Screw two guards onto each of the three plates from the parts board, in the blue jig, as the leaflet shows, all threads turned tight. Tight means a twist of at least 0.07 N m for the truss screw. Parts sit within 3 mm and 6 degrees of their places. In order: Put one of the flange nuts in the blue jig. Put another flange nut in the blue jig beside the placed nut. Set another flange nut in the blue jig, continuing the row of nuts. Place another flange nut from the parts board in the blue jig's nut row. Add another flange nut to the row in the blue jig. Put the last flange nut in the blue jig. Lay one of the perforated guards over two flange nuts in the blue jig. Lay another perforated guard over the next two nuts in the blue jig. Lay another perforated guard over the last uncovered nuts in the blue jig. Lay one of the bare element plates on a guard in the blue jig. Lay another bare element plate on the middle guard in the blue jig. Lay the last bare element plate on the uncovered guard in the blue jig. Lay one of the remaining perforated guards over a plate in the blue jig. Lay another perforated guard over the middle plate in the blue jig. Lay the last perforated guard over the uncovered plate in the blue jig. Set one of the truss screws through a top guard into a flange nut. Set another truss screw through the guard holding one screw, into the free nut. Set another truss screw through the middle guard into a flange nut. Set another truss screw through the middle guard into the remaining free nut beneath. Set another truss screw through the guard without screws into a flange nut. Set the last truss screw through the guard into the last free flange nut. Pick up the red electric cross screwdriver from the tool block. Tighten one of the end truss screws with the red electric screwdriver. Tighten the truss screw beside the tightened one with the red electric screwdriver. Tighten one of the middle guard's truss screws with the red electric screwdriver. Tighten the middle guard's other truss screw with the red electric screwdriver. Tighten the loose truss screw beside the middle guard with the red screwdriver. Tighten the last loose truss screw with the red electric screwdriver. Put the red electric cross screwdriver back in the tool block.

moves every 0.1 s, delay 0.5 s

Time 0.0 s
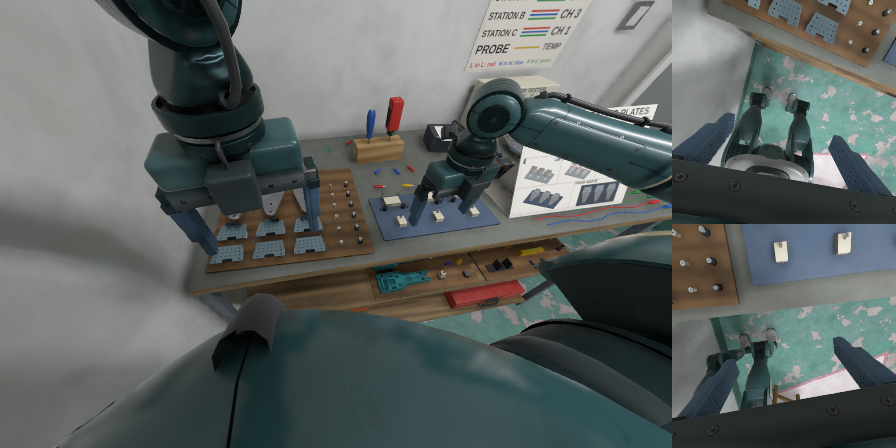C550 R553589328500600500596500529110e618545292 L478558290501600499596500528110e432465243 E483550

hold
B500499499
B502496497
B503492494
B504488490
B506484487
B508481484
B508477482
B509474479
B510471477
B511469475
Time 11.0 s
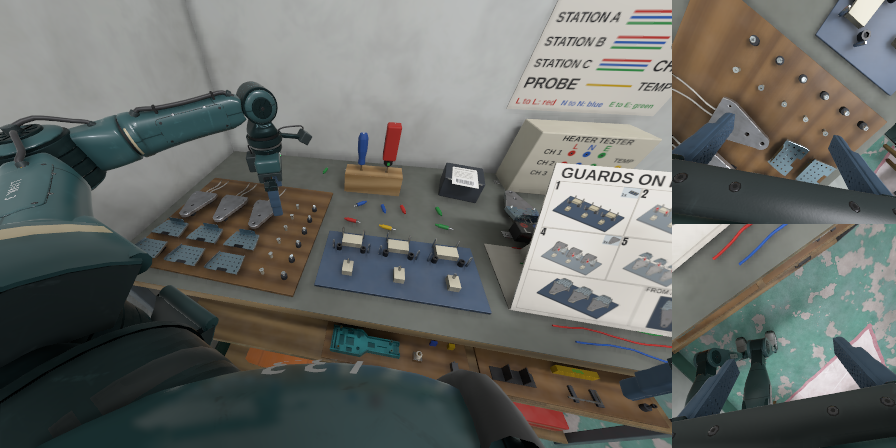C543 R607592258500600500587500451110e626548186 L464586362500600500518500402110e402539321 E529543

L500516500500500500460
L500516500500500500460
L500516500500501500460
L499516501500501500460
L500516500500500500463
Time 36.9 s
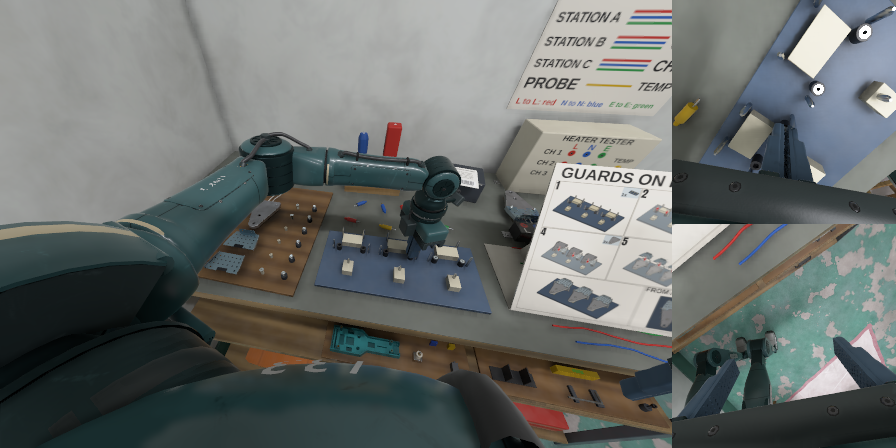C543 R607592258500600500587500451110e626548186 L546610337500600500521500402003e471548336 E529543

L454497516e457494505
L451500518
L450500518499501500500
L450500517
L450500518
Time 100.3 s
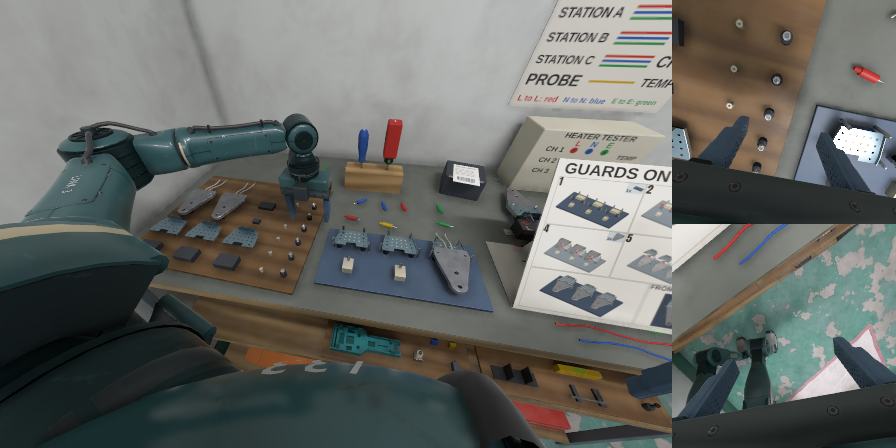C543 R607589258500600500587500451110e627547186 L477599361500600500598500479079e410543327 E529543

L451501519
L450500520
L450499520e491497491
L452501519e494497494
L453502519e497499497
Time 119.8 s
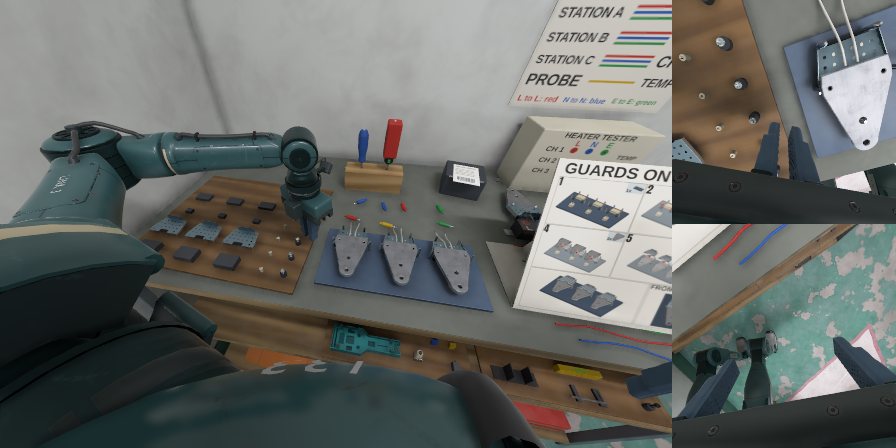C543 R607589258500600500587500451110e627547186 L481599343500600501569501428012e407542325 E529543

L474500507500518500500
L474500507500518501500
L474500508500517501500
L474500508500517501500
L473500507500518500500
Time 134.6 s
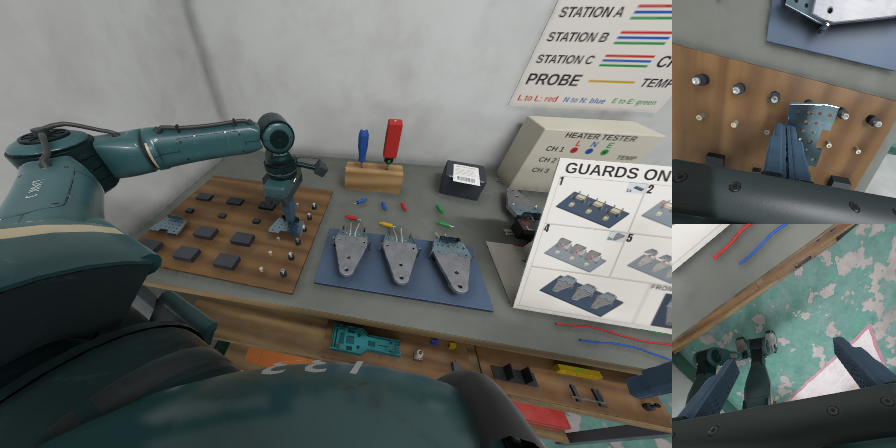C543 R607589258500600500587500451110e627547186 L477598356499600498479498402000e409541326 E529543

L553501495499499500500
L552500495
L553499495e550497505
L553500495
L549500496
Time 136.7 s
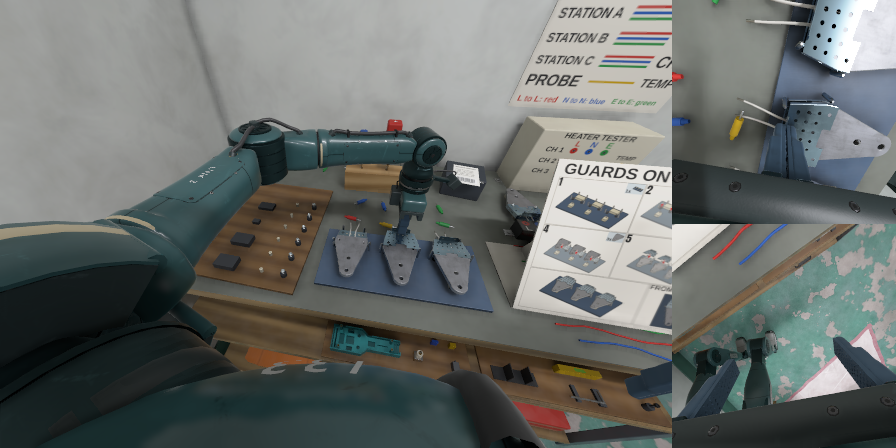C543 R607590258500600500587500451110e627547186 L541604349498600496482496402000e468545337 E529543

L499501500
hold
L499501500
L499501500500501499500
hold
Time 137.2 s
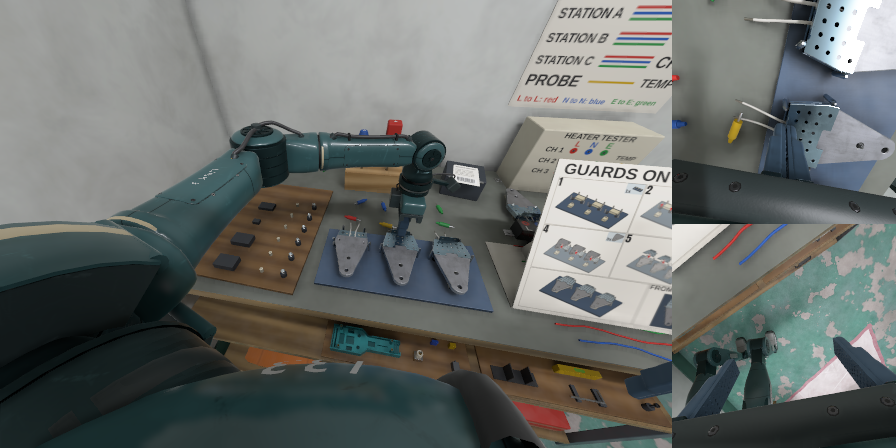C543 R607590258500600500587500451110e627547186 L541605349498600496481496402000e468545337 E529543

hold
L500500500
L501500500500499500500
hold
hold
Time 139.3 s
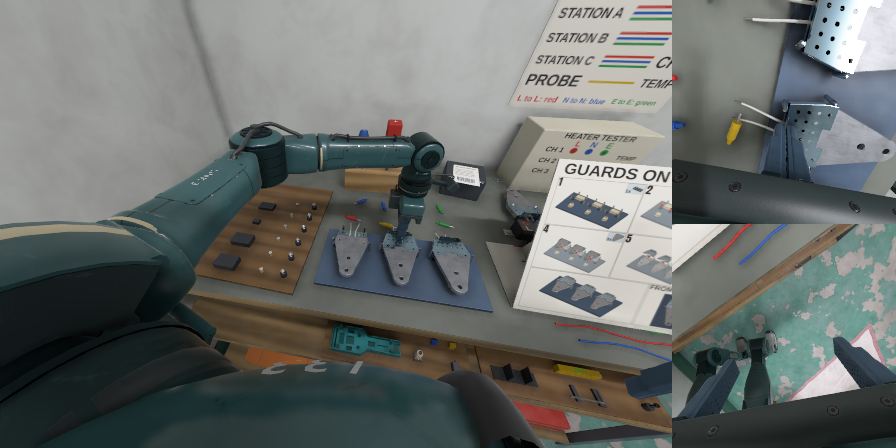C543 R607590258500600500587500451110e627547186 L541606349499600496482496402012e468545337 E529543

L481487502e481490504
L466490505501501500500
L454496506
L448499506
L445501506
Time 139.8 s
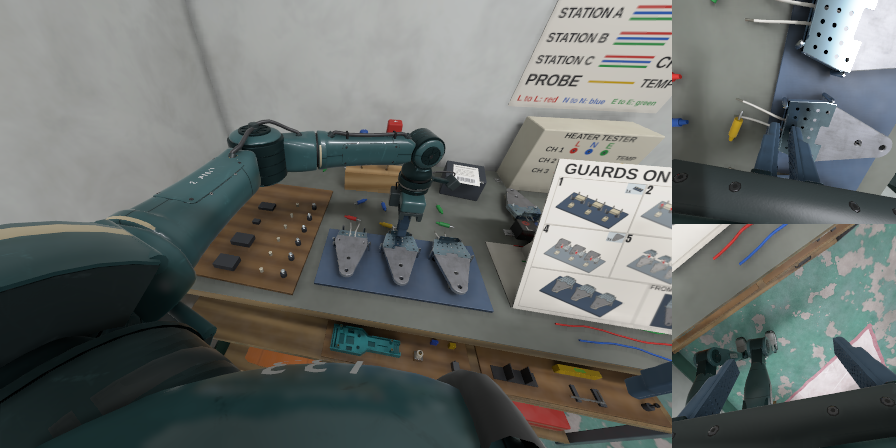C543 R607590258500600500587500451110e626547186 L540602349499600496481496402012e466544338 E529543

L445500506e450498493
L445500506e450497489
L446500507500500500500e452498486
L446501507500501500500
L446500506
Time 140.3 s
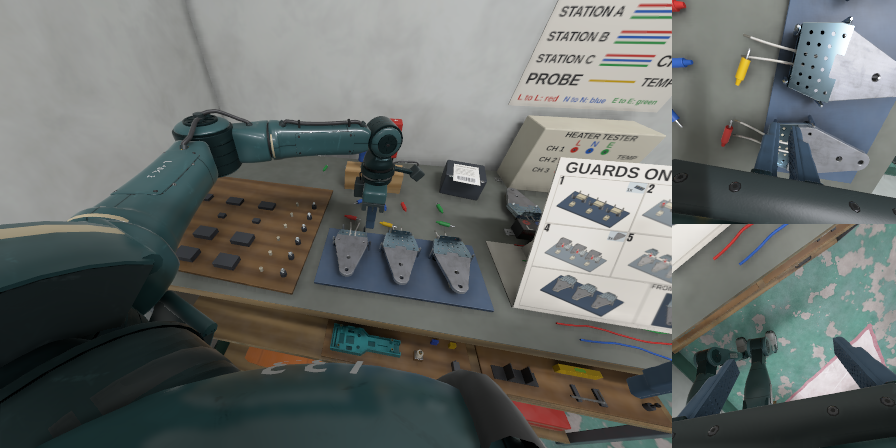C543 R607589258500600500587500451110e627547186 L515599352499600497481497402012e442542338 E529543

L446500506
L446500507
L447500506
L446501506501500501500
L445501507
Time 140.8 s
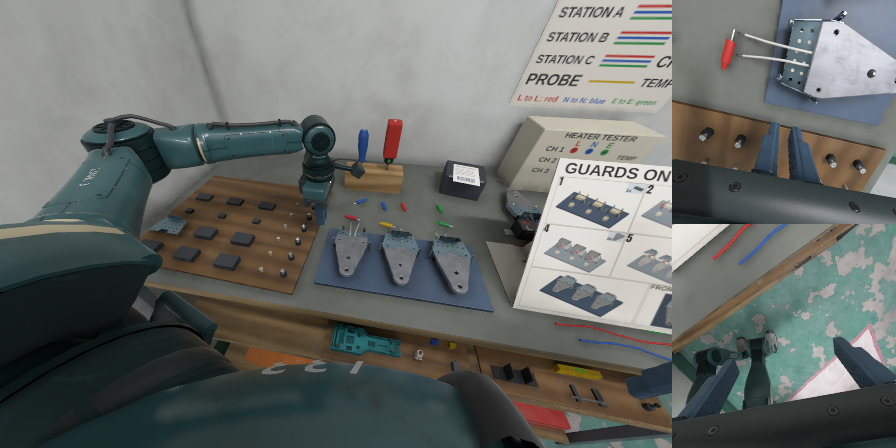C543 R607589258500600500587500451110e627547186 L485599356500600498480498402012e415541330 E529543

L445500507501501500500
L446500506
L446500506
L446500507
L445500507
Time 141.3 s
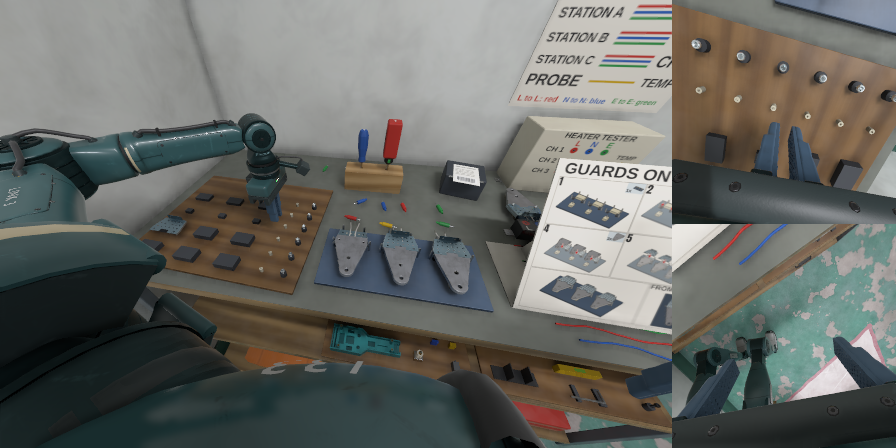C543 R607589258500600500587500451110e627547186 L455599360499600498480498402012e395542315 E529543

L445500506
L445500506
L446500506501501501500
Re499500500 L447500506e495503489
L446501506
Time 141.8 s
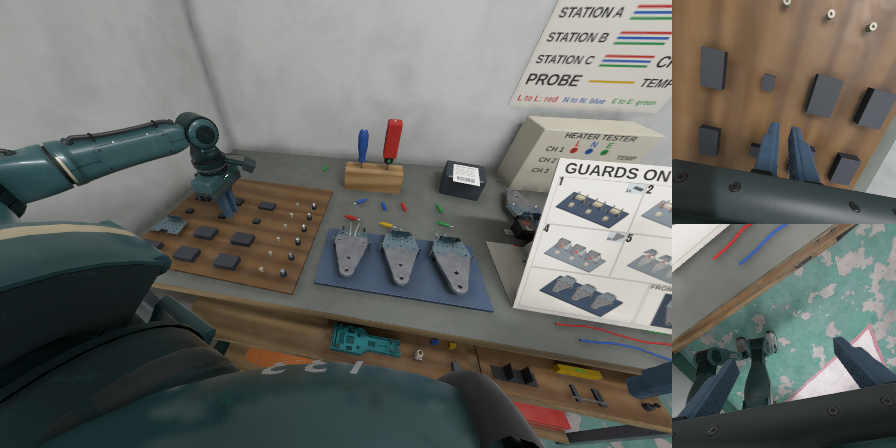C543 R607589258500600500587500451110e627547186 L422599364500600499479499402012e385541301 E529543

L455504505
L471511503
L487511502
L496505501
L499501500
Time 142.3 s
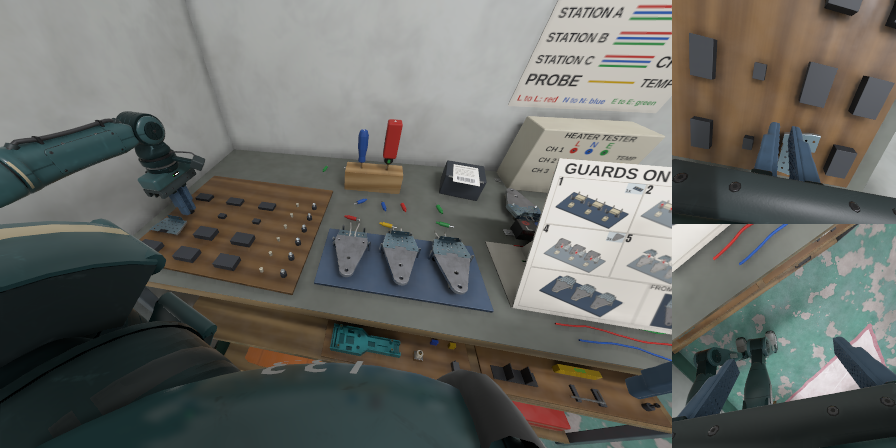C543 R607590258500600500587500451110e627547186 L395599368500600500478500403012e381541294 E529543

hold
hold
hold
L501503500
L501507500
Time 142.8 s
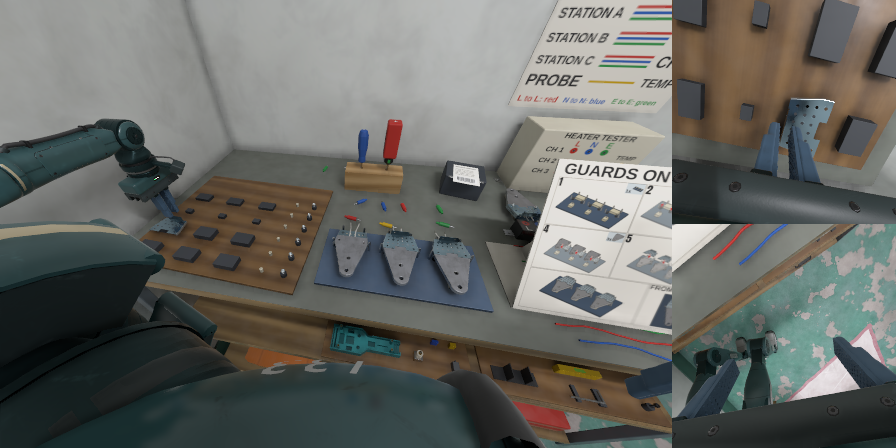C543 R607590258500600500587500451110e627547186 L387603369500600500478500402012e381541294 E529543

L501510500
L500510500
L500507500
hold
L500500500
L500500500500500500488
hold
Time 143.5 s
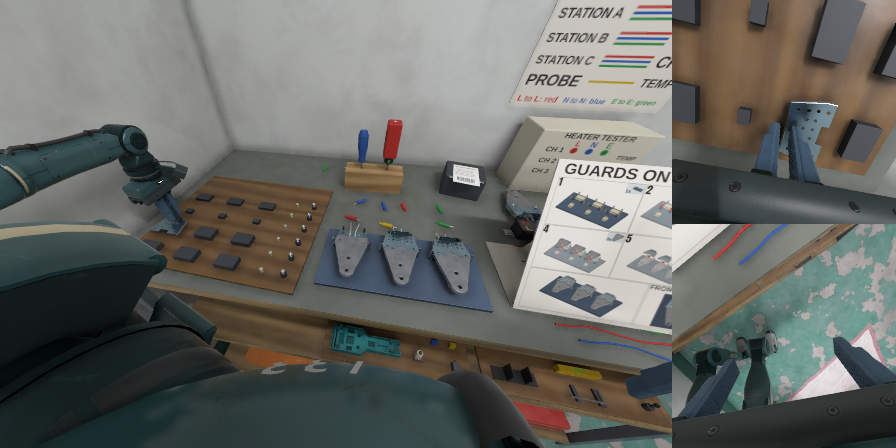C543 R607590258500600500587500451110e627547186 L387607368500600500478500402012e382541294 E529543

hold
hold
hold
hold
hold
hold
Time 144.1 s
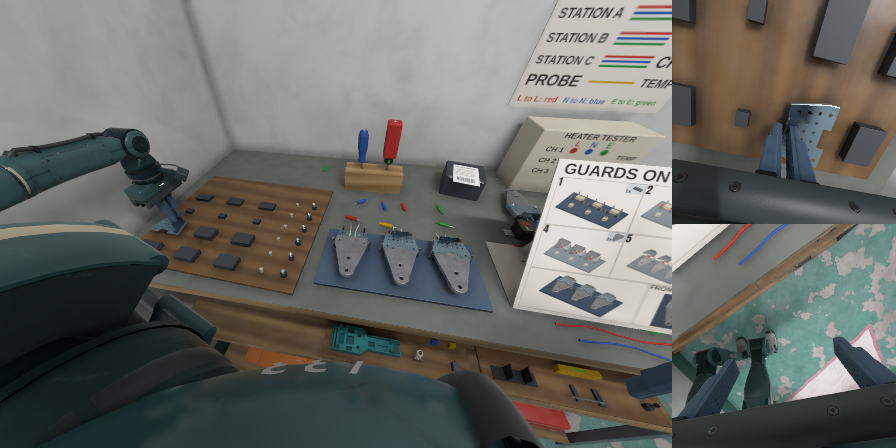C543 R607590258500600500587500451110e627547186 L387608369500600500478500402000e382541294 E529543

L500489500
L502479500
L511479498
L523484498
L537491497
L548497496
L552500495
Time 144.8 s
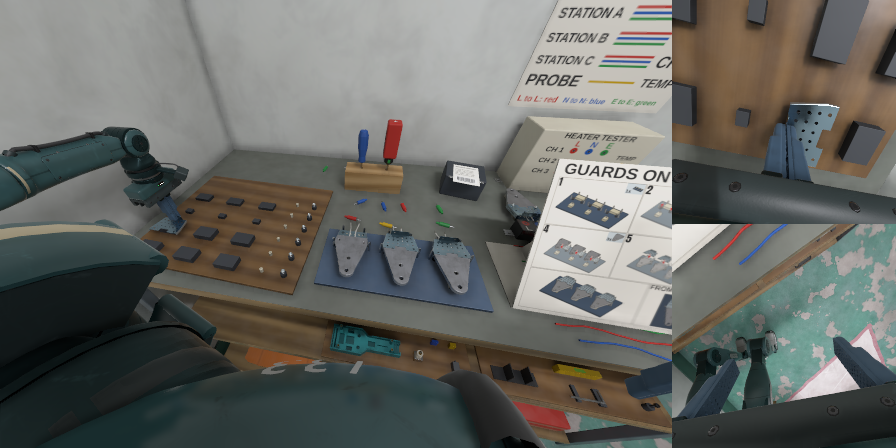C543 R607590258500600500587500451110e627547186 L387604368500600500478500402000e381541294 E529543

L552500495499499500500
L552500495
L552500495
L552500495499500499500
L552500495
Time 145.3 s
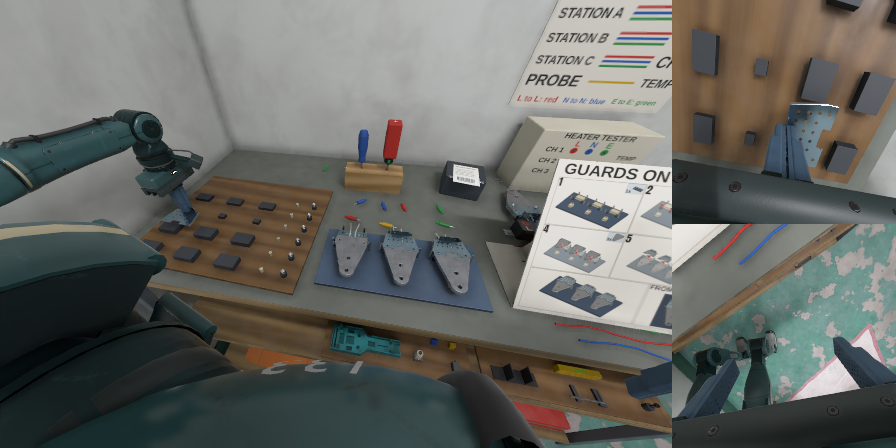C543 R607590258500600500587500451110e627547186 L406598367499600500478500402000e382541296 E529543

L552500495499499500500
L553500495
Re500500501 L552500495e523498526
L552499495e526497527
L551499495e529499527
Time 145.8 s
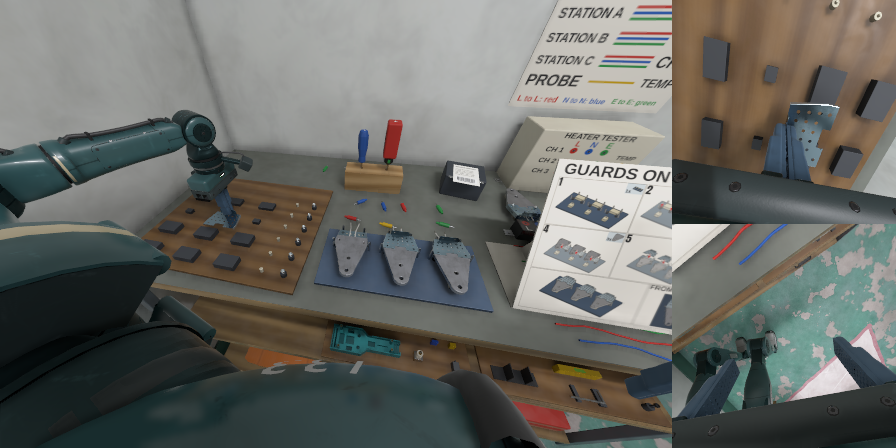C543 R607590258500600500587500451110e627547186 L434599363499600499479498402000e389541306 E529543

L552500495499499500500e532500527
L552500495e535500525
L552500495e537500523
L552500495499500499500e540500522
L552500495e542500519
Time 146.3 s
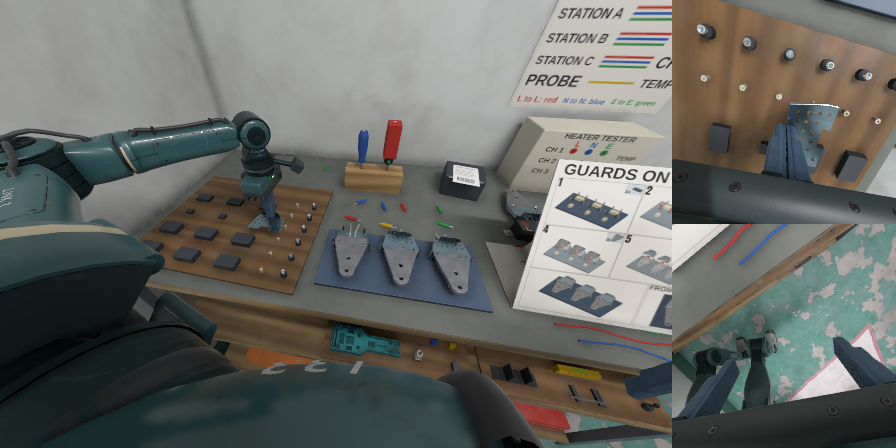C543 R607590258500600500587500451110e627547186 L466599360498600498480498402000e403541322 E529543

L551500495
L548500495500499500500
L535504496
L522506498
L510505499
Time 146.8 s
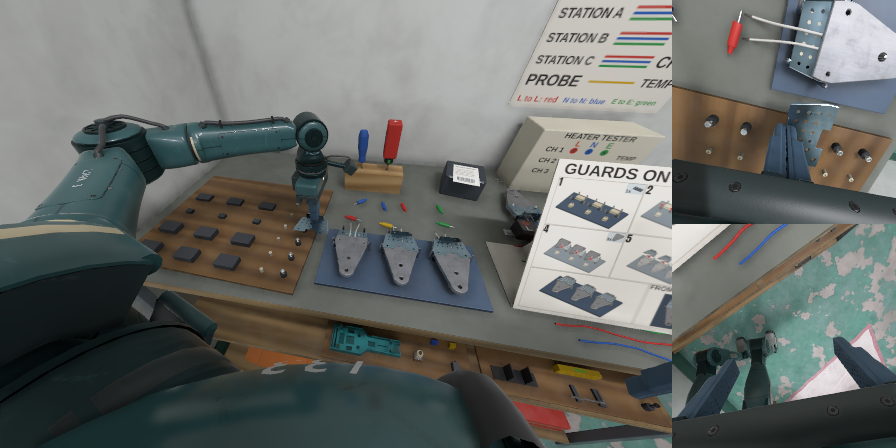C543 R607590258500600500587500451110e627547186 L492598357498600496481496402000e425541334 E529543

hold
hold
hold
L500501500
L500503500
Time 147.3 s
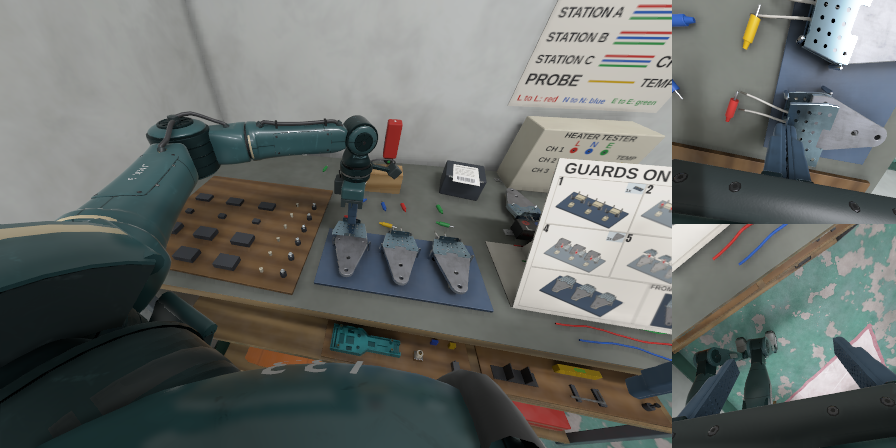C543 R607589258500600500587500451110e626547186 L511600355498600496482496402000e440542338 E529543

L499507500
L499510500
L500509500
L500507500
L500505500
hold
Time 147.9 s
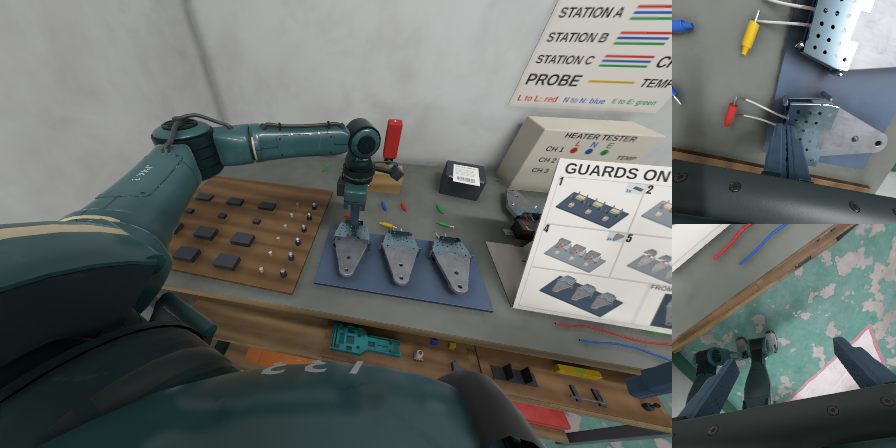C543 R607590258500600500587500451110e626547186 L512601355498600496482496402000e440543338 E529543

hold
L500501500500500500512
hold
L500500500
hold
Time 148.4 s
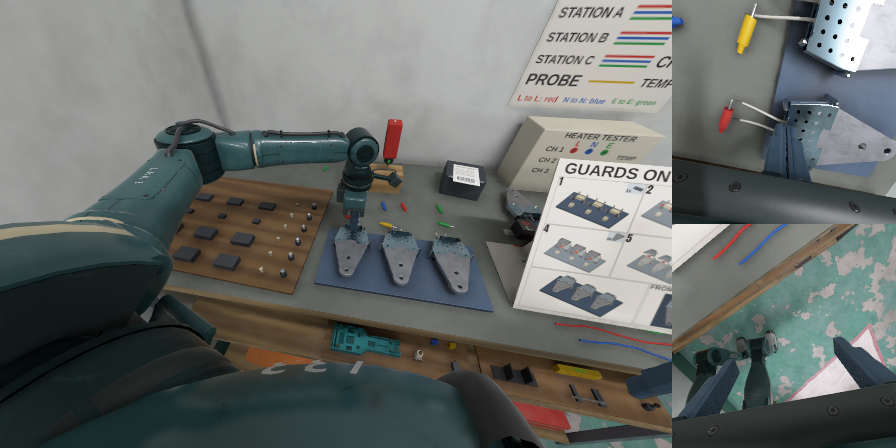C543 R607590258500600500587500451110e627547186 L512605355498600496482496402000e440545338 E529543

L500496500
L500490500
L495486501500501500506
L486486502
L475490504e476493495
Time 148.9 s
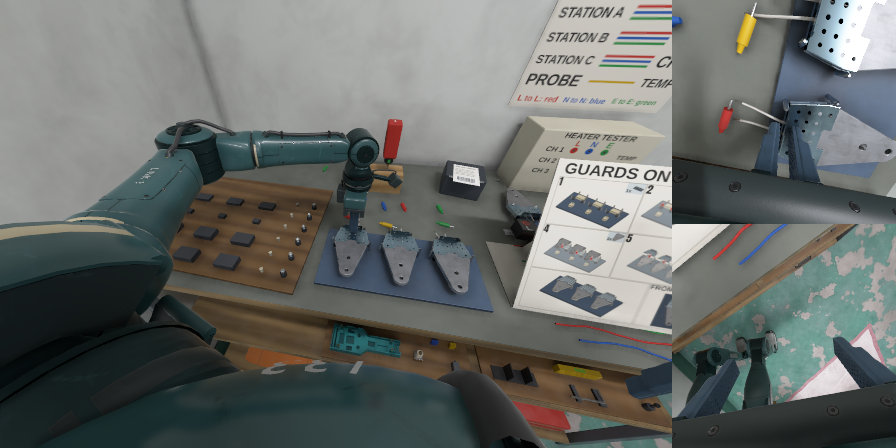C543 R607590258500600500587500451110e627547186 L512605355498600496482496402012e440545338 E529543

L463496505501501499500e465494491
L457500505502502499500
L455500506
L457502506501501500500
L461505506501501500500
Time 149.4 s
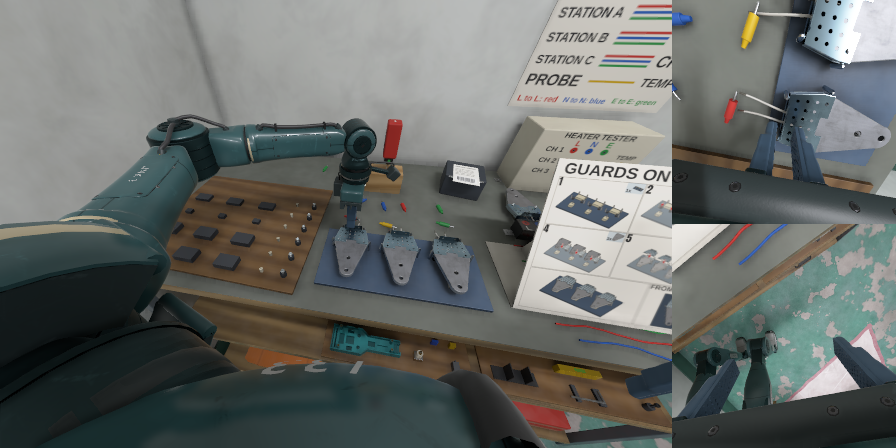C543 R607590258500600500587500451110e626547186 L507600355498600496481496402018e434542337 E529543

L471509504501501500500
L484514502
L495513501
hold
hold
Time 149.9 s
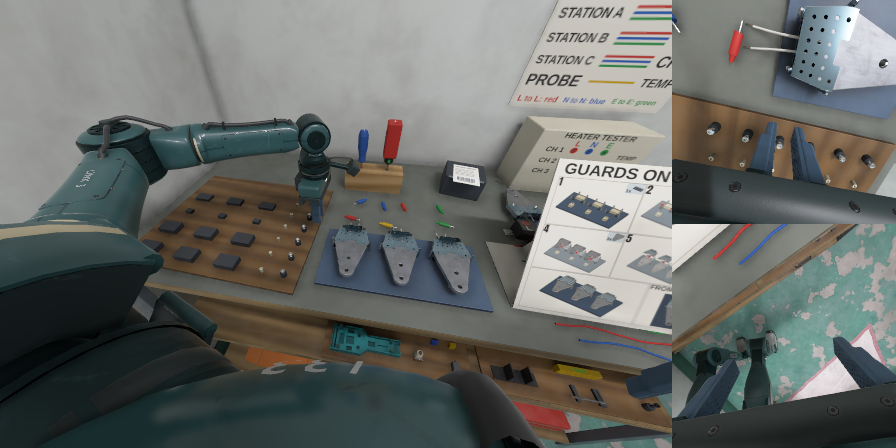C543 R607590258500600500587500451110e627547186 L482600359500600499478499402018e413542329 E529543

hold
hold
L500504500
L500508500
L500509500
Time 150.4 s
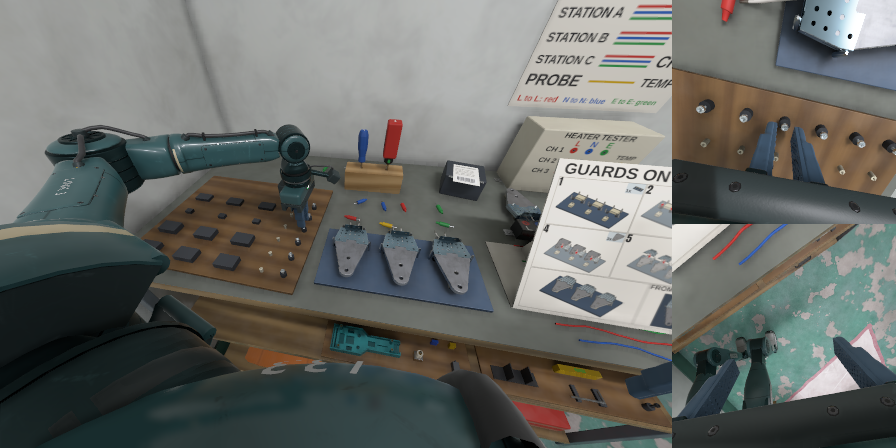C543 R607590258500600500587500451110e627547186 L478605360500600500478500402018e410543327 E529543

L500506500
L500503499
hold
hold
L500500500500500500482
hold
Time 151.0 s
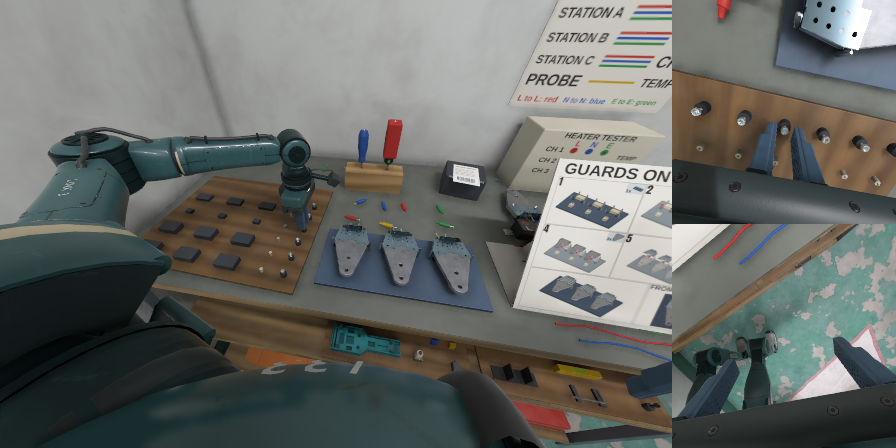C543 R607590258500600500587500451110e627547186 L478608360500600500478500402018e411544327 E529543

hold
hold
hold
hold
L500490500
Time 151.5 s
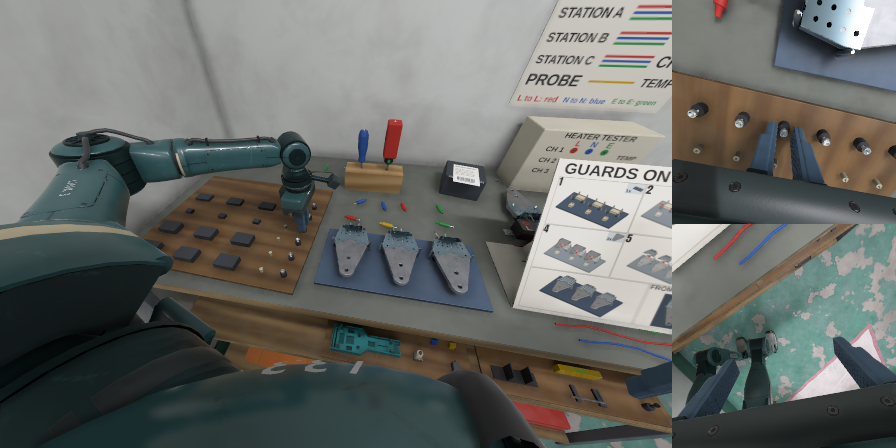C543 R607590258500600500587500451110e627547186 L478608359500600500478500402009e411544327 E529543

L501480500
L507474498
L517474495e510490507
L533484491500500500500e522492514
L546494488e533496516
L551499486500499500500
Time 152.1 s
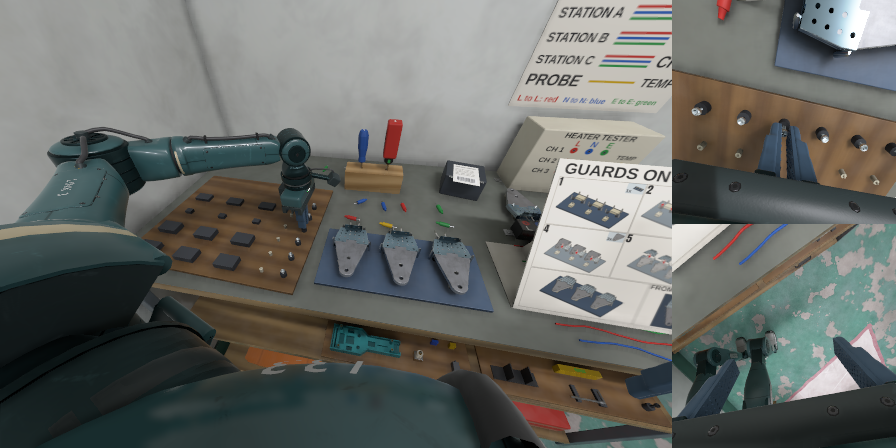C543 R607590258500600500587500451110e627547186 L478604359500600500478500402008e410543327 E529543

L552500485
L552500485
L552500486
L552500486500499499500e547499508
L551500485e547497503
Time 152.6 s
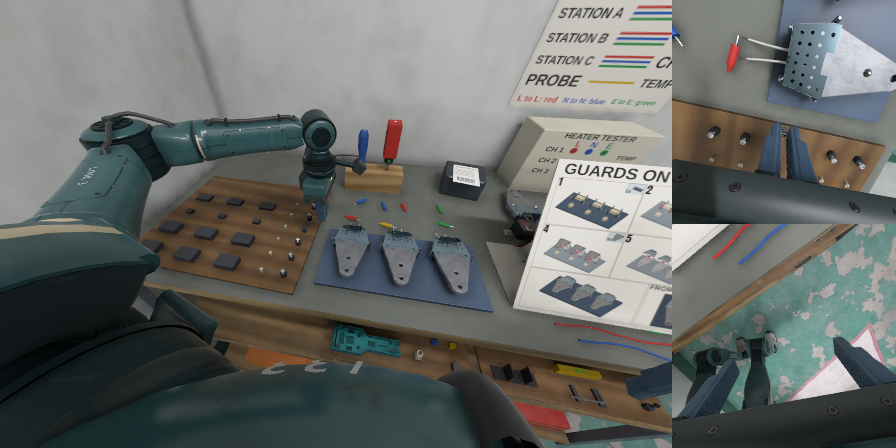C543 R607589258500600500587500451110e626547186 L500596353499600500479500402008e425540334 E529543

L551500485e549499501
L551500486e550501497
L552500486e551500493
L552500485500499500500e551500489
L551499485e550500485
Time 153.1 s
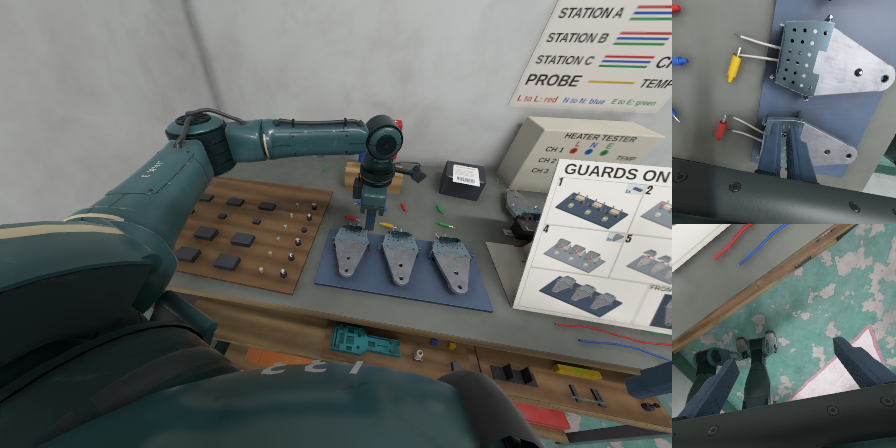C543 R607590258500600500587500451110e627547186 L526596346500600500480500402008e451540339 E529543

L551500486e549500480
L551500486e550501476
L548500487501499499500e548501472
L534506491e534502478
L519512496
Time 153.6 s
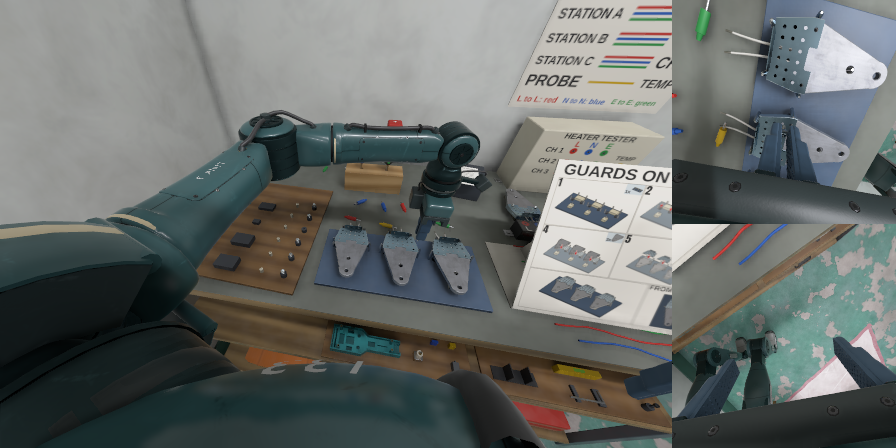C543 R607590258500600500587500451110e626547186 L554597337499600499481499402008e480541334 E529543

L508509499
L502503500
hold
hold
L500501501
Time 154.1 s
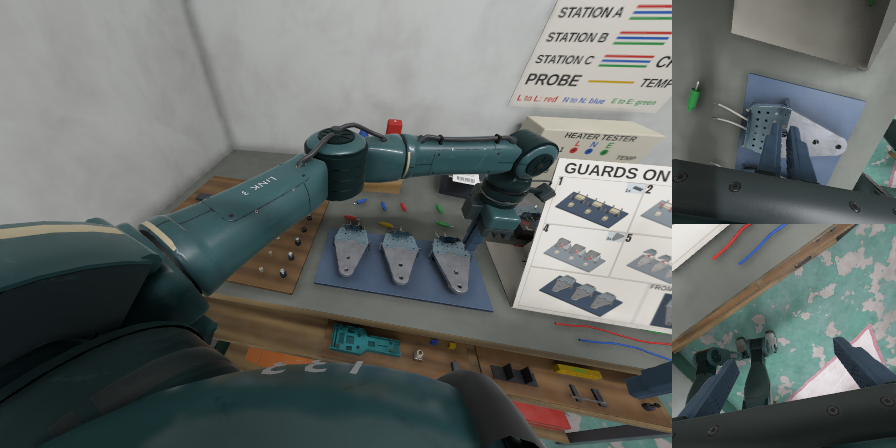C543 R607589258500600500587500451110e626547186 L576599331499600500482500402008e501542322 E529543

L500502501
L500503501
L500503501
L500503500
L500503500
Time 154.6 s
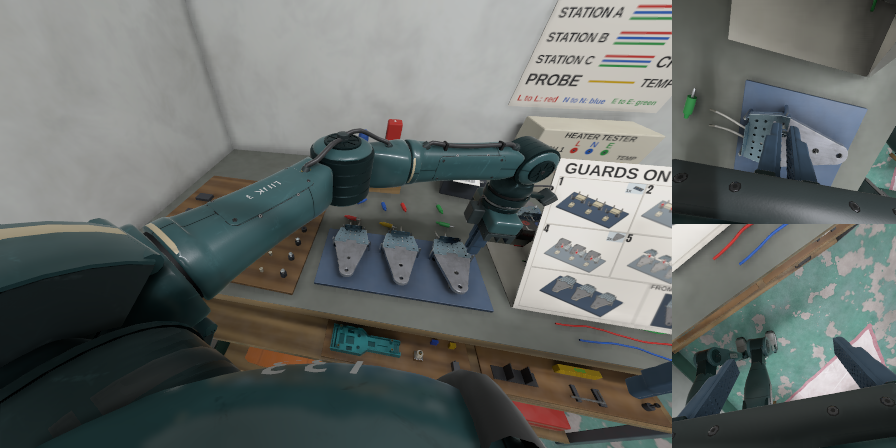C543 R607589258500600500587500451110e627547186 L576600331500600500482500402008e502542321 E529543

L500502500
L500502501
hold
L500504500
hold
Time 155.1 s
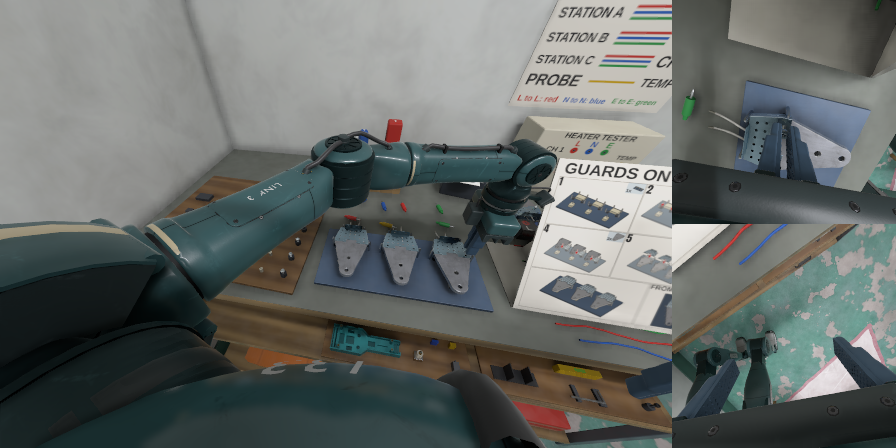C543 R607589258500600500587500451110e627547186 L576601331500600500482500402008e502543321 E529543

hold
L500501500
L500499501
L500496500
L500494500
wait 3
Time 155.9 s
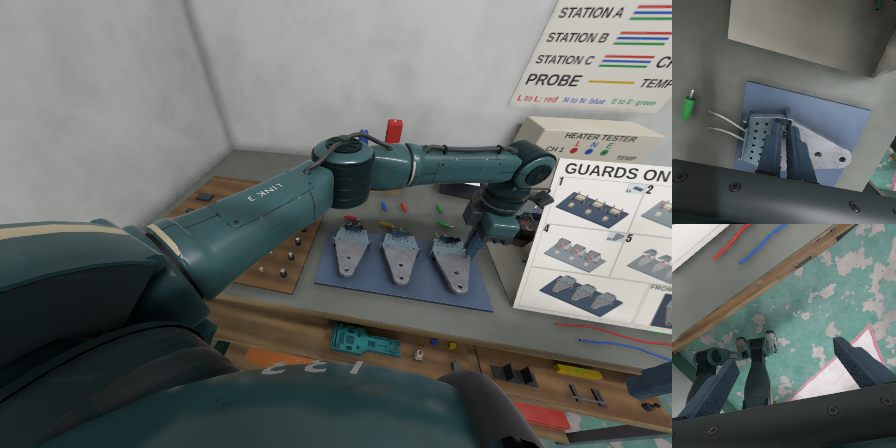C543 R607590258500600500587500451110e626547186 L576601331500600500482500402008e502543321 E529543

L499500499
hold
L500501500
L500503500
L500505500
L500506500
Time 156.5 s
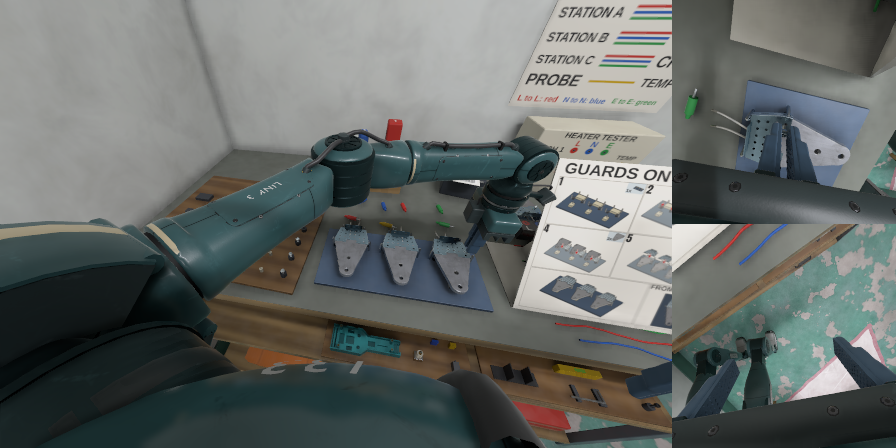C543 R607589258500600500587500451110e627547186 L576600331500600500482500402008e501542321 E529543

L500504500
hold
hold
L500500500
L500497500
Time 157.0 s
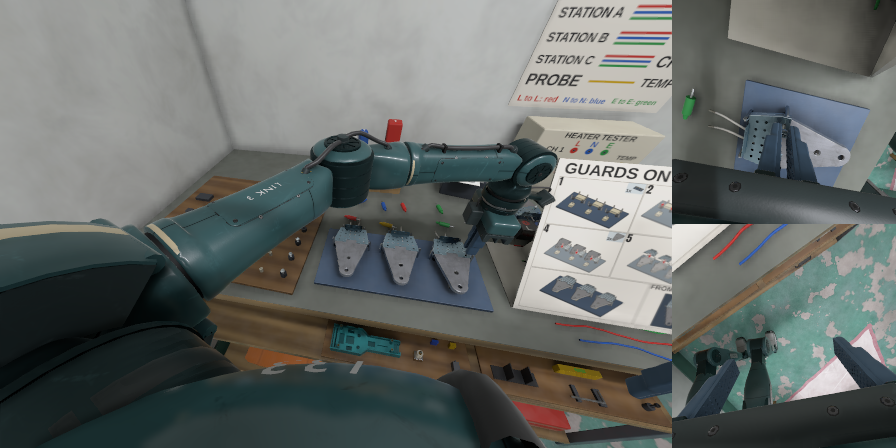C543 R607589258500600500587500451110e627547186 L576601331500600500482500402008e501543321 E529543

L500495500
L500494500
hold
hold
hold
hold
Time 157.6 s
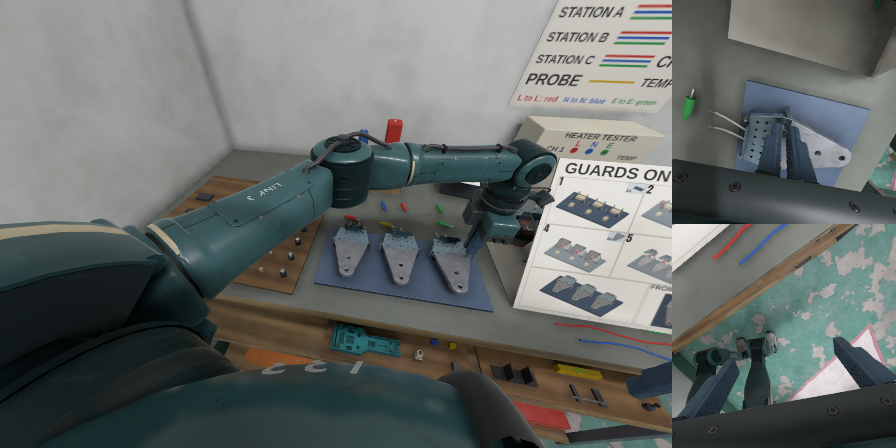C543 R607589258500600500587500451110e626547186 L576600331500600500481500402008e501543321 E529543

L500501499
L500503499
L500503500
L500503500
L500503500
hold
L499501501
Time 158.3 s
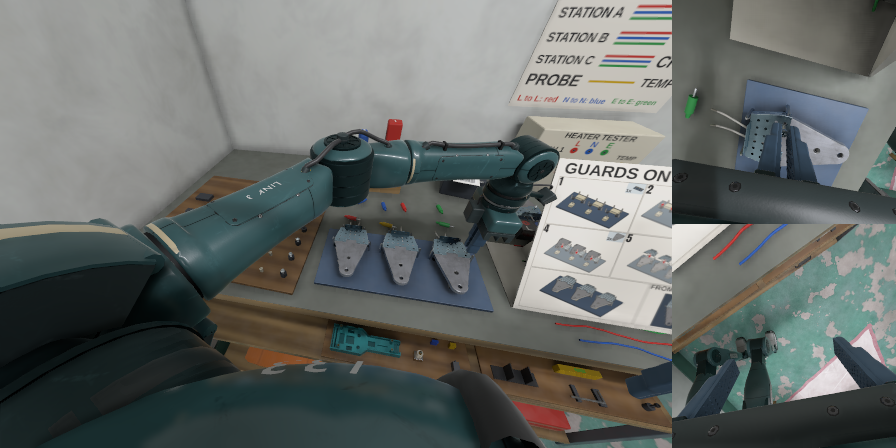C543 R607589258500600500587500451110e627547186 L576600331500600500481500402008e501543321 E529543

L499502501
L500503500
hold
hold
L500499500
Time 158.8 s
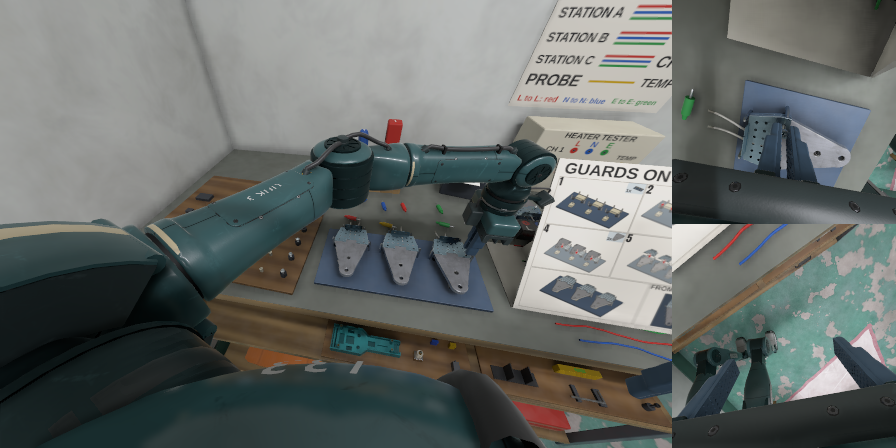C543 R607589258500600500587500451110e627547186 L576601331500600500481500402008e501543321 E529543

L500497500
L500495501
L500494500
L500496500
hold
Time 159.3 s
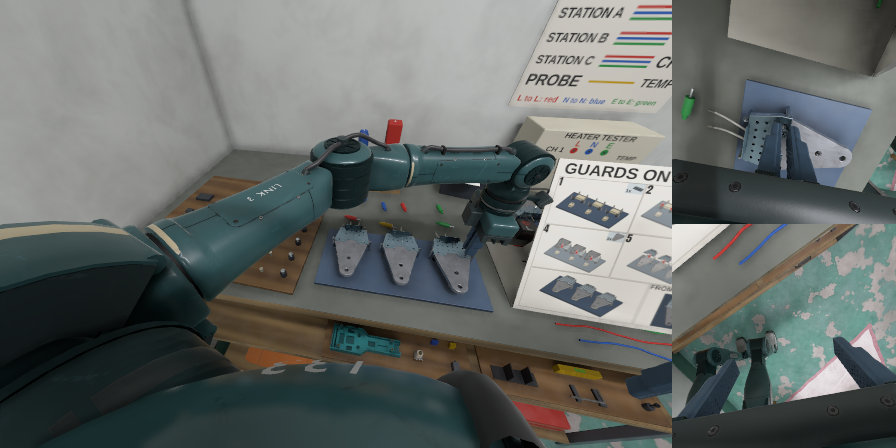C543 R607590258500600500587500451110e626547186 L576601331500600500481500402008e501543321 E529543

hold
L500501499
L501502498
L501503499
L500503500
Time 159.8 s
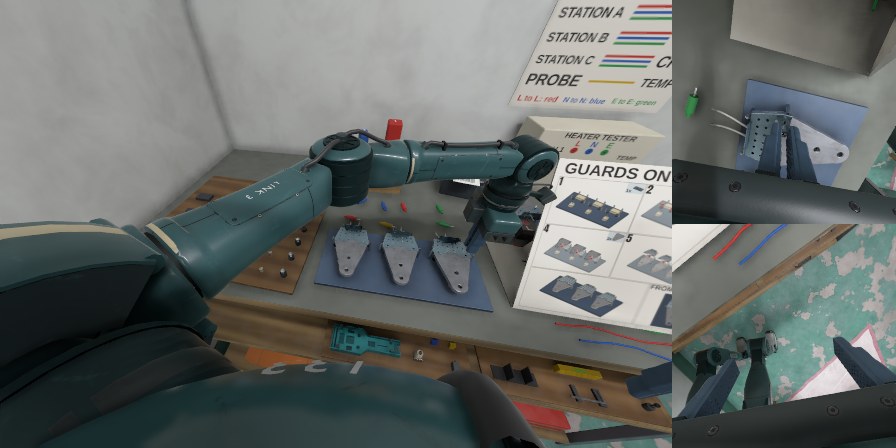C543 R607589258500600500587500451110e627547186 L576599331500600500481500402008e501542321 E529543

L500503500
L500503500
L500502500
hold
L499502501
L499503501
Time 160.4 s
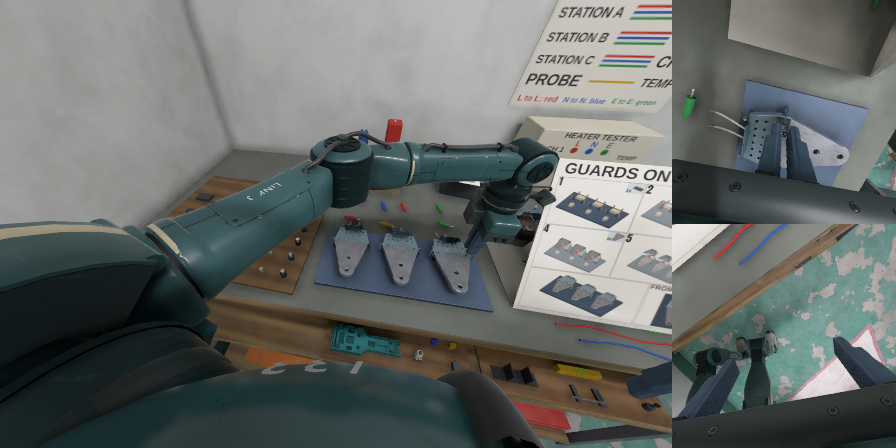C543 R607589258500600500587500451110e627547186 L576601331500600500482500402008e501543321 E529543

L500502500
hold
hold
hold
L500503500
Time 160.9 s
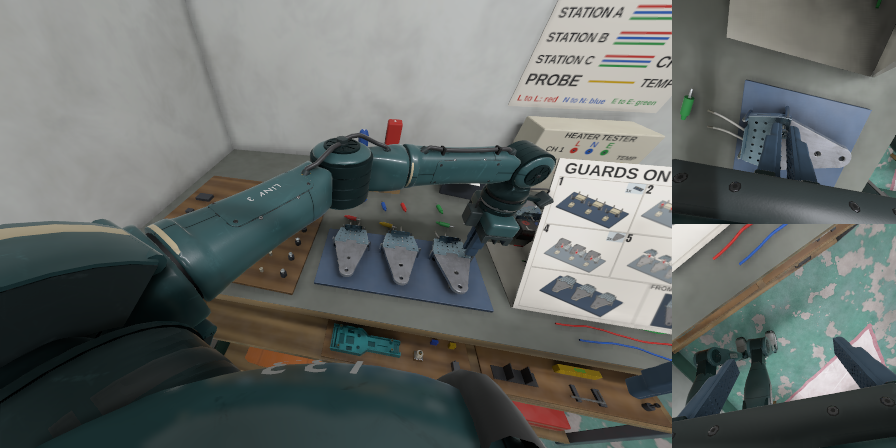C543 R607589258500600500587500451110e626547186 L576602331500600500481500402008e501544321 E529543

L500505500
L500505500
L500504500
L500504500
L500503500
hold
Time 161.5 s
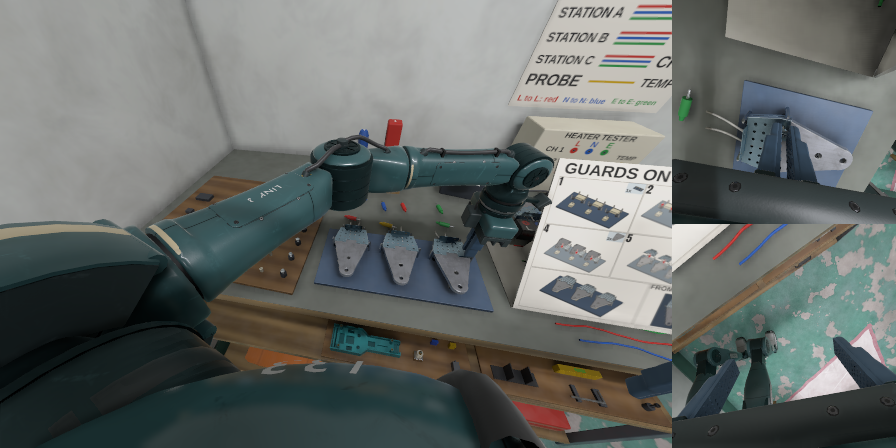C543 R607589258500600500587500451110e627547186 L576603331500600500482500402008e501545321 E529543

hold
L499501500500500500510
L499501500500500500506
hold
hold
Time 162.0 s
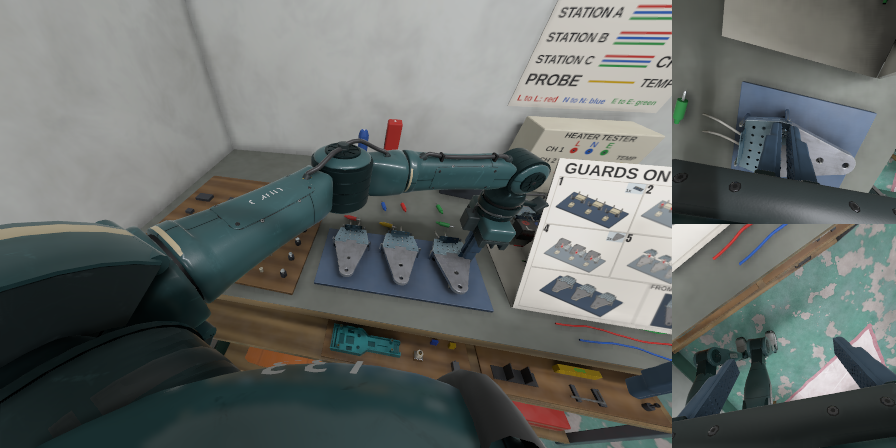C543 R607589258500600500587500451110e627547186 L576605331500600500482500402008e501545321 E529543

L501497500
L501492500
L494488501500500500504
L482487503e482491515
L468490505e467489524
L456496506
